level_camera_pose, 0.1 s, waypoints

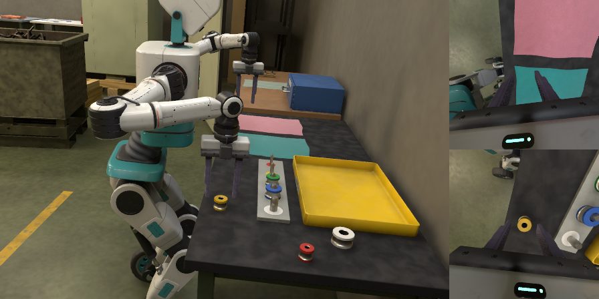R 25 518 988, -1 100 0, 100 1 7, 66. L 119 416 1680, 0 100 0, 100 0 7, 55. Base. Camera 567, 2 36 93, 100 -7 0
R506629497499600500600501507066 L530604670500600500600500507055 B500500500

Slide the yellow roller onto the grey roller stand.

R506637497500600500600500507066 L530604670500600500600500506055
